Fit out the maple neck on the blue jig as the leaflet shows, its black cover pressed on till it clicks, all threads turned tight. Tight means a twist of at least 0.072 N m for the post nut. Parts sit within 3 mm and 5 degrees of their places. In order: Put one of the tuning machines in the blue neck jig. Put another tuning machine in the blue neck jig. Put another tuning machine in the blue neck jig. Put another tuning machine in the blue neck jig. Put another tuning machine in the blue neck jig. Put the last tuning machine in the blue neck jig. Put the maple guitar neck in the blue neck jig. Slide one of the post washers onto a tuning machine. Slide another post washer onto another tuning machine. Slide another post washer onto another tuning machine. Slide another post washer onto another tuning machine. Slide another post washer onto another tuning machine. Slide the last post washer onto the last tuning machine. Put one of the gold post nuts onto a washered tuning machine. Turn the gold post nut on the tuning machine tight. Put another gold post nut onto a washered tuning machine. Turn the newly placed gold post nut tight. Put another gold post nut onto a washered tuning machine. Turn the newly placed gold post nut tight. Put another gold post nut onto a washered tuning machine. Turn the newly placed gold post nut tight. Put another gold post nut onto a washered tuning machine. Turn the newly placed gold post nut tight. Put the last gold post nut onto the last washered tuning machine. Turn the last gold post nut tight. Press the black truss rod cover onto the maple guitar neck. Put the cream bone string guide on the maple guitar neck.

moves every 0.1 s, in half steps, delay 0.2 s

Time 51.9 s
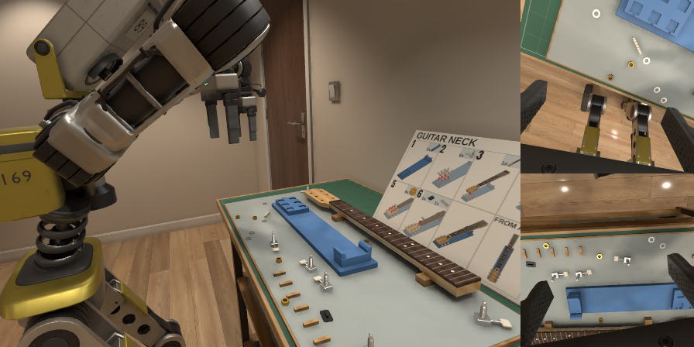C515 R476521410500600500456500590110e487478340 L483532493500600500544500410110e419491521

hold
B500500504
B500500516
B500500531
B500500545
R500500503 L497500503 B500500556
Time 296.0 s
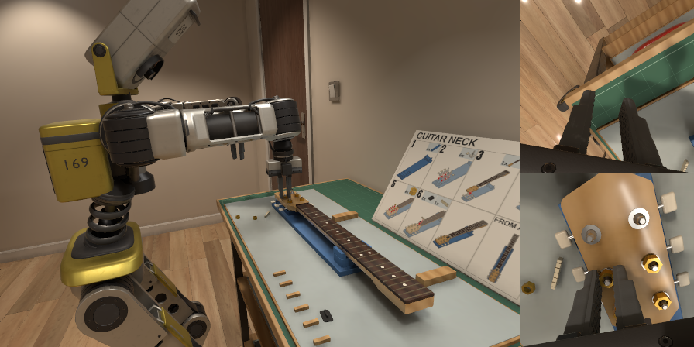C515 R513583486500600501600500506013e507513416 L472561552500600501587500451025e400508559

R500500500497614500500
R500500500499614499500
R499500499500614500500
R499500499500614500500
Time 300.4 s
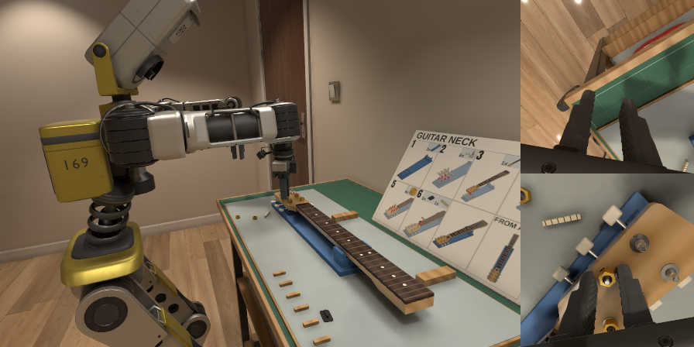C515 R513583486500600500533500594021e507514415 L472561552500600501587500451025e400508559

R500500500500500500479
hold
hold
hold
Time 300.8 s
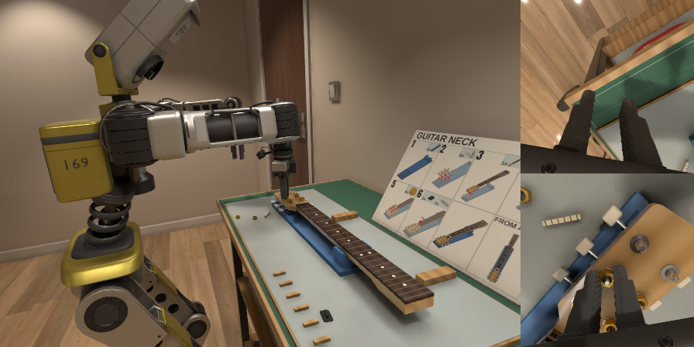C515 R513583486500600500533500594013e507514415 L472561552500600501587500451025e400508559

R500500500500526500500e500494503
R500500500500570500500
R500500500500600500500
R500500500500608500500
R500500500500610500500
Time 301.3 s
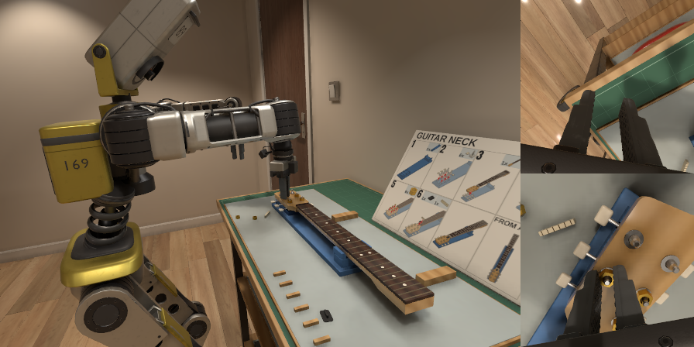C515 R513583486500600500555500583013e507514416 L472561552500600501587500451025e400509559

R500500500500610500500
R500500500499608501500
R500500500499608501500e497488503
R500500500499610499500
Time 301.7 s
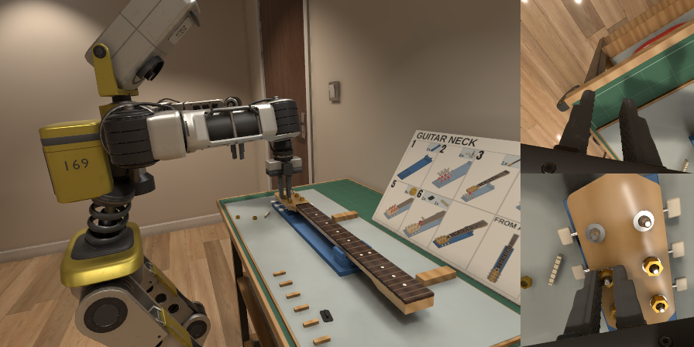C515 R513583486500600501599500514013e507513415 L472561552500600501587500451025e400509559

R500500500499610499500
R500500500500610500500
R500500500499608501500
R500500500499608501500
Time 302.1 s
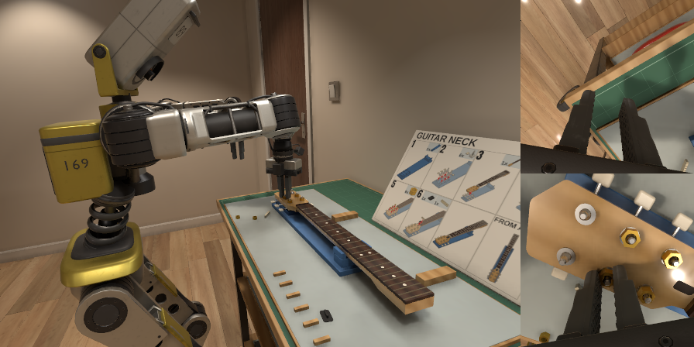C515 R513583486500600500577500436013e507511416 L472561552500600501587500451025e400509559

R500500500499610499500
R500500500499610499500
R500500500499610501500
R499500501499610501500
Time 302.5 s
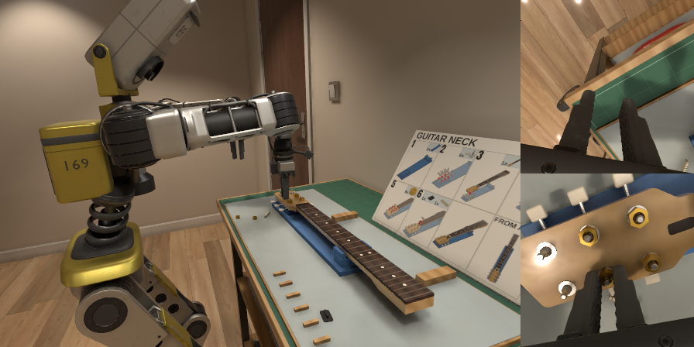C515 R513583486500600500504500400013e506510416 L472561552500600501587500451025e400509559

R499500501499610499500
R499500501500586500500
R500500500500542500500
hold
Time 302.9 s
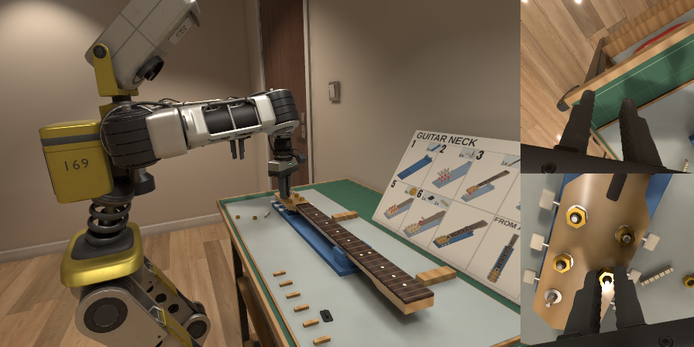C515 R513583486500600500429500430014e506508417 L472561552500600501587500451025e400509559

hold
R500500500500502500500
hold
R500500500500502500511
hold
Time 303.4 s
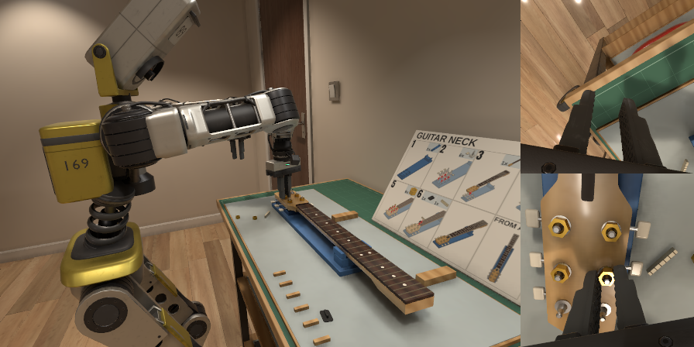C515 R513583486500600500417500444014e506508417 L472561552500600501587500451025e400509559

hold
hold
R499492499
R499476499
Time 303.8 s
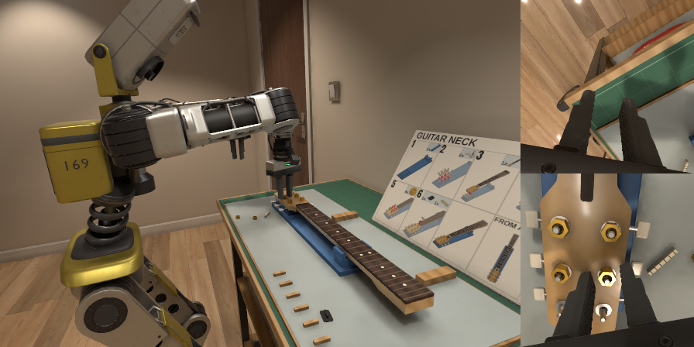C515 R513583486500600500417500444025e506508417 L472561552500600501587500451025e400509559

R482468498500492500500
R452472496500478500500
R434484494500456500500e497472497
R430492492500430500500e497482500
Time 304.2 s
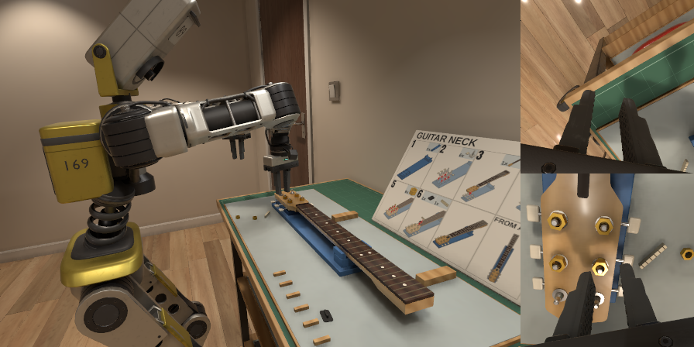C515 R510578486500600500420500440025e506505416 L472561552500600501587500451025e400509559

R430498492500416500500
R434500494500412500500
R437502494500412500500
R437504494499412501500
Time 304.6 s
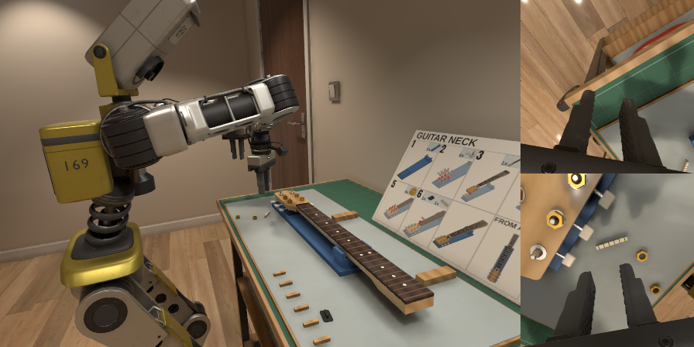C515 R494577484500600500462500407025e506501416 L472561552500600500587500451025e400509559

R439512494499416501500
R442522494501422501500
R453528494501438501500
R469530496500458500500
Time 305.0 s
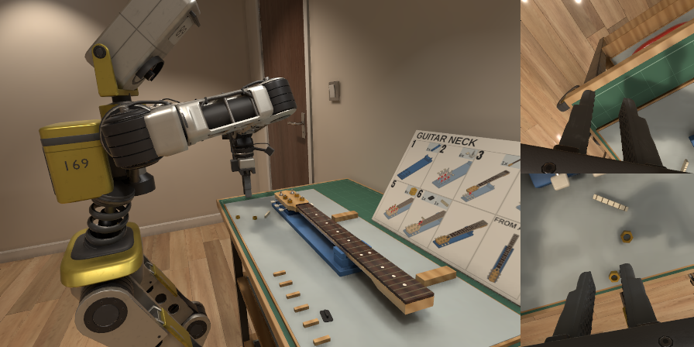C515 R480579483500600500527500404025e505502418 L472561552500600500587500451025e400509559

R483522499500478500500
R494510500500492500500
hold
R500500500
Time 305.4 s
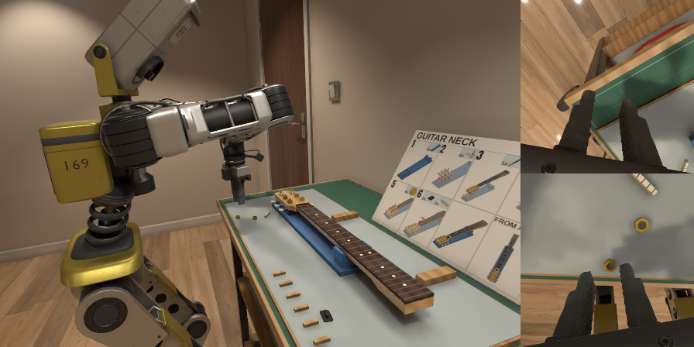C515 R474584483500600500553500415025e504506421 L472561552500600501587500451025e400509559

hold
R497508497
R493522496
R492536494500498500500
R490544493
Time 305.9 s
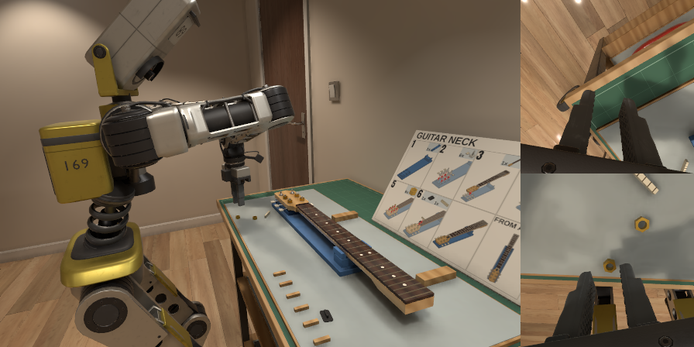C515 R474585482500600500553500415025e504506421 L472561552500600501587500451025e400509559

R493542493
R497530497
R500518500
R501508501
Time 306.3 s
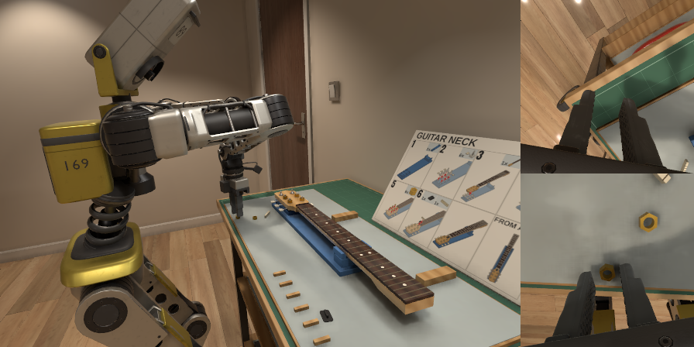C515 R472594481500600500554500416025e503511422 L472561552500600501587500451025e400509559

hold
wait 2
R500500500500500500475
hold
hold
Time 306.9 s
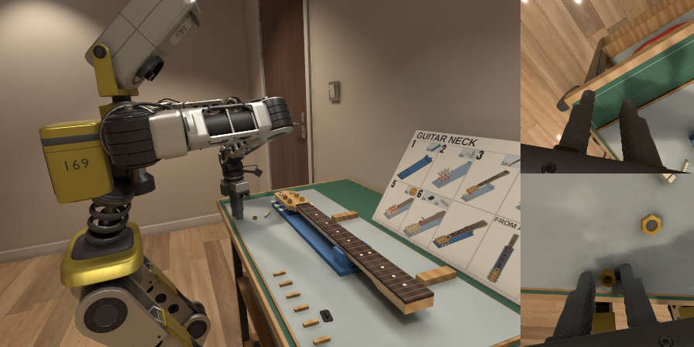C515 R472596481500600500554500416025e503512422 L472561552500600501587500451025e400509559

hold
R500490500
R500470500
R501448501
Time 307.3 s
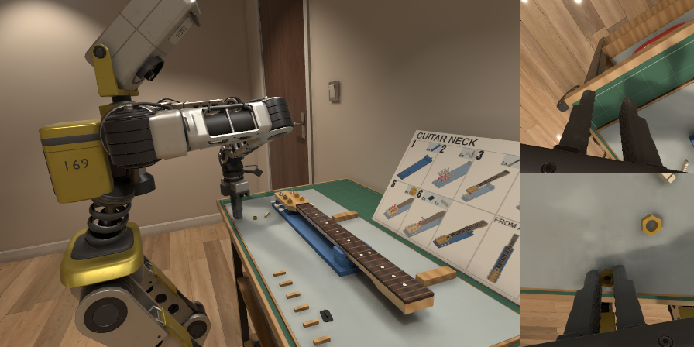C515 R472596481500600500554500416013e503512422 L472561552500600501587500451025e400509559

R504430502
R520428506499486501500
R542440515499460501500
R556460522500436500500
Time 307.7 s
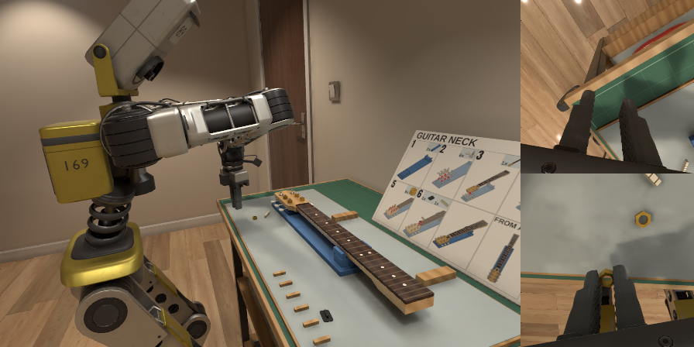C515 R472585481500600500554500416013e504506421 L472561552500600500587500451025e400509559

R553480521500418500500
R548494518500408500500
R542498518501406501500
R539498515500406500500
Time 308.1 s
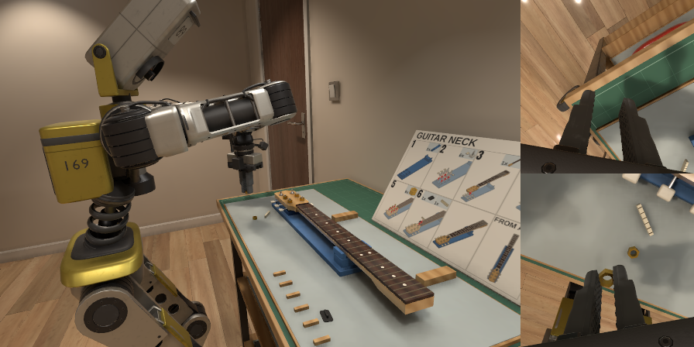C515 R483576485500600500585500448013e505504418 L472561552500600501587500451025e400509559

R539498515501404499500
R536498515503404500500
R535498514501404501500
R535496514500404500500
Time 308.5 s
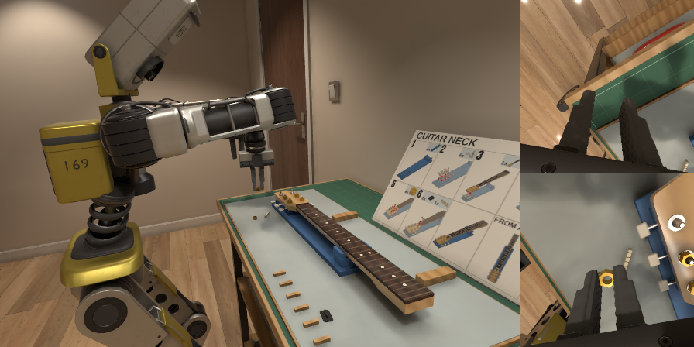C515 R492575488500600500598500517013e505507419 L472561552500600501587500451025e400509559

R535496514501404499500
R536498515501406499500
R538498514500406500500
R539498515500404500500
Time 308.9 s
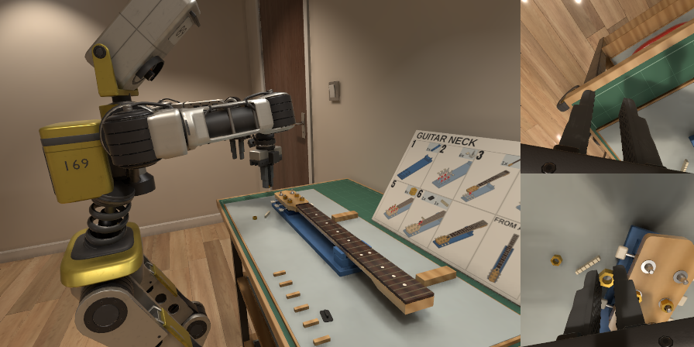C515 R500574491500600500561500579013e504509420 L472561552500600501587500451025e400509559

R539498515500404500500
R542498518500404500500
R546496520500404500500
R546496517501416499500
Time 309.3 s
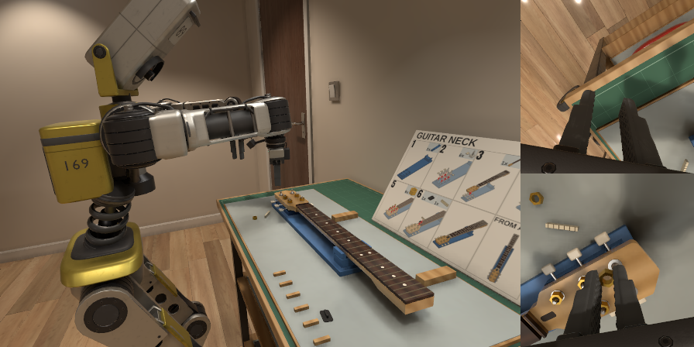C515 R509574495500600500493500600013e502512423 L472561552500600501587500451025e400509559

R539498515503438500500
R527498511500462500500
R511500506500482500500
R503500500
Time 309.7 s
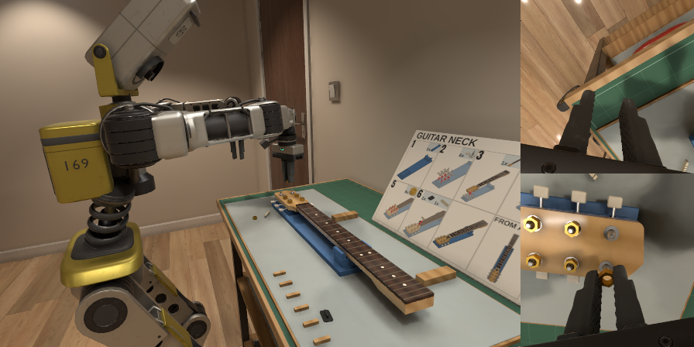C515 R519573498499600500437499578013e498513429 L472561552500600501587500451025e400509559

hold
hold
R500514500
R500530500499500499500
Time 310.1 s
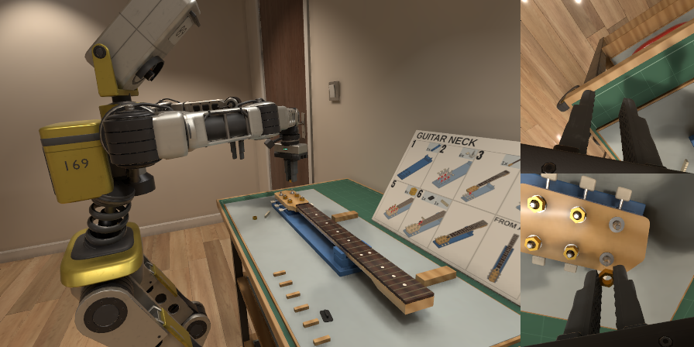C515 R520573499499600500431499572013e497514431 L472561552500600501587500451025e400509559

R500538500
R501536501
R501528499
R501518499501500499500
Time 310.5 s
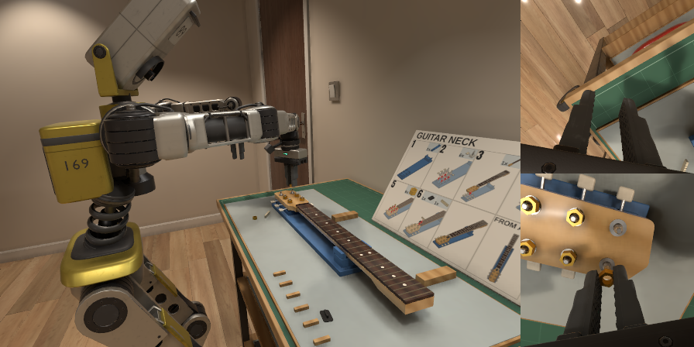C515 R520578499500600500431500572013e496516432 L472561552500600501587500451025e400509559

hold
R500504500
hold
hold
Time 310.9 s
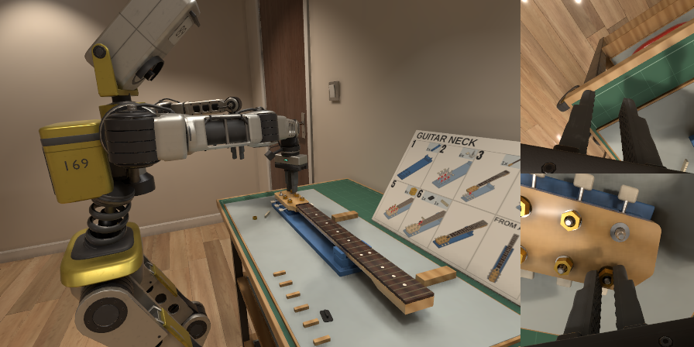C515 R520582499501600500431500572013e496519431 L472561552500600501587500451025e400509559

R500504500500548500500
R500504500500596500500
R500504500500610500500
R500504500500610500500
R500504500500612500500
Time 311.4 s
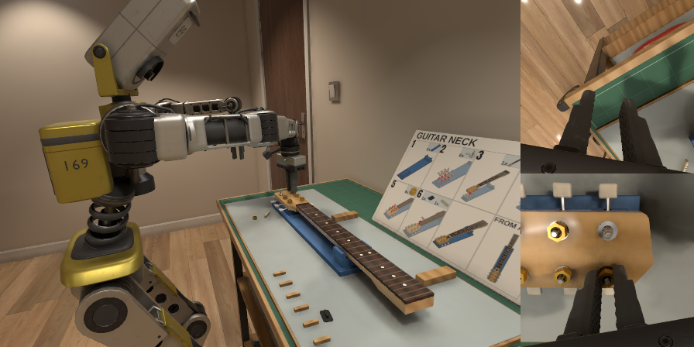C515 R520582499500600500460500592013e496519431 L472561552500600501587500451025e400509559

R500504500500612500500
R500504500500612500500
R500504500499612499500
R500504500499612499500
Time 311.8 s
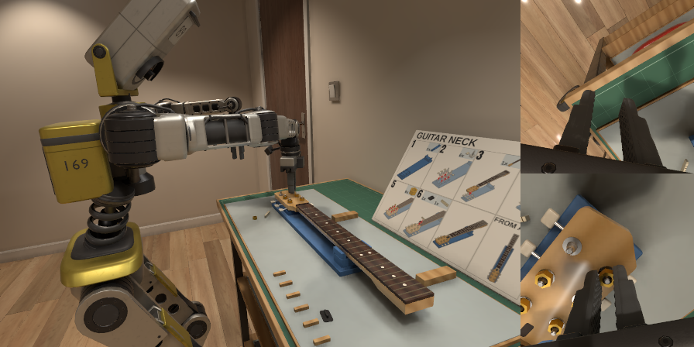C515 R520582499500600500542499591013e496518431 L472561552500600501587500451025e400509559

R501504499500612500500
R501504499500612500500
R500504500500612500500
R500504500499614499500
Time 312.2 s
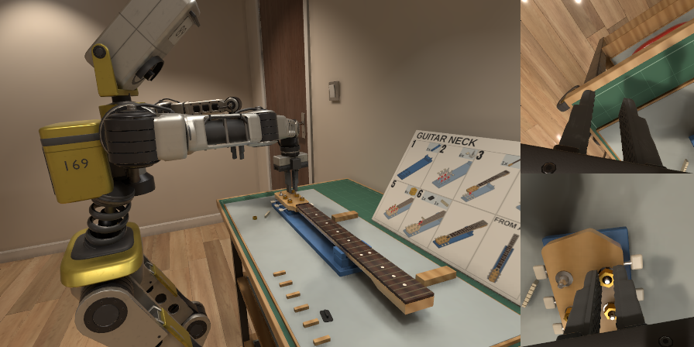C515 R521582499500600500596499528013e496518431 L472561552500600501587500451025e400509559

R500504500500614500500
R500504500500612500500
R500504500500612500500e498492504
R500504500500612500500
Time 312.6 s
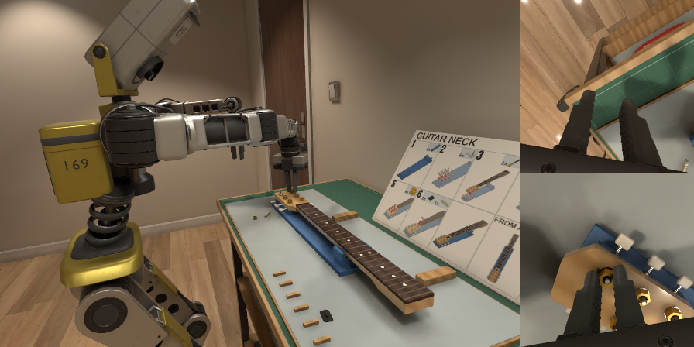C515 R521582499501600500584500445013e496518431 L472561552500600501587500451025e400509559

R500504500500612500500
R500504500500612500500
R500504500500612500500
R500504500500612500500
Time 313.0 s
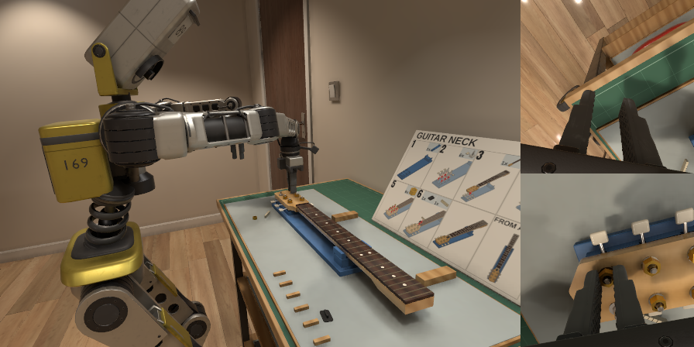C515 R521582499501600500514500401013e496517432 L472561552500600501587500451025e400508559

R500504500499612501500
R500504500500612500500
R500504500500612500500
R500504500500612500500
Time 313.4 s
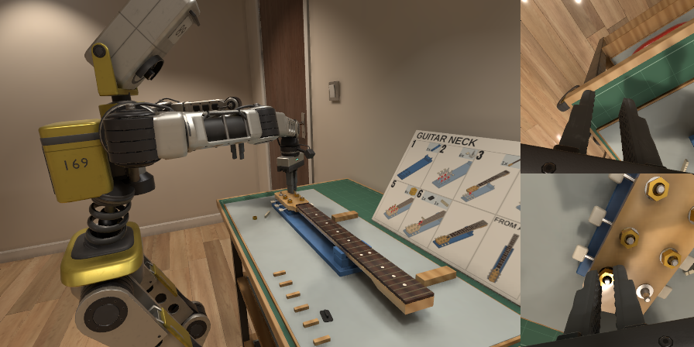C515 R521583499500600500435500424013e496516432 L472561552500600501587500451025e400508559

R500504500500604500500
R500504500500564500500
R500504500500524500500
hold
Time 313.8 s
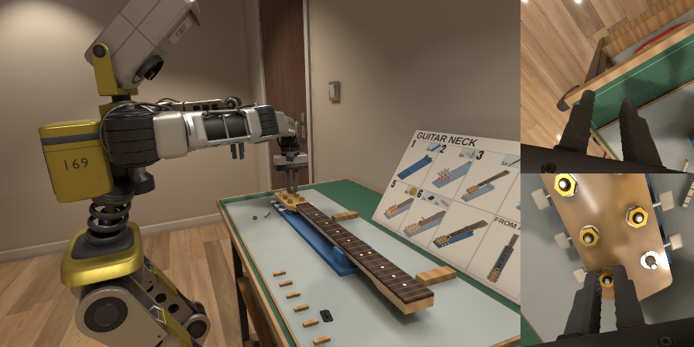C515 R521583499501600500400501496013e496516432 L472561552500600501587500451025e400508559

hold
R500500500
hold
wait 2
R500500500500500500510
